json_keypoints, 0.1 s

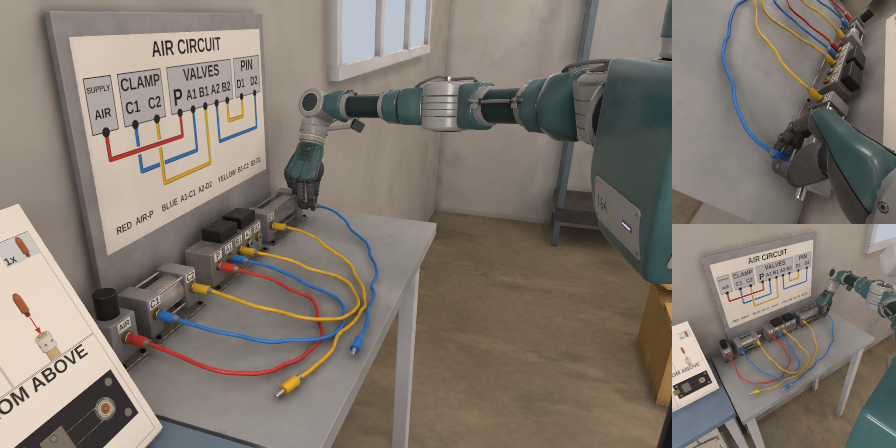R 557 -533 48, 1 -22 -98, 22 95 -21, 8, tips 15 35 124, 23 59 125, 6 58 125, -10 43 56, -22 42 51. Base. Camera 356 611 454, 12 -92 -37, -99 -12 0
{"arm": {"points": [556.3, -506.2, 164.8, 554.1, -546.1, 50.8, 560.2, -519.3, 44.8], "thumb": [15.4, 35.3, 123.8], "index": [23.1, 58.7, 125.2], "middle": [5.9, 58.1, 124.9], "ring": [-10.1, 43.2, 55.7], "little": [-21.9, 41.8, 50.8]}, "base": [0.0, 0.0, 0.000]}

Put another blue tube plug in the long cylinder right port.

{"arm": {"points": [561.3, -507.7, 165.0, 560.2, -543.9, 50.2, 564.5, -524.8, 45.9], "thumb": [15.9, 54.7, 116.3], "index": [21.5, 47.1, 121.2], "middle": [5.6, 47.8, 120.1], "ring": [-10.2, 43.5, 55.6], "little": [-21.5, 41.8, 50.8]}, "base": [0.0, 0.1, 0.000]}
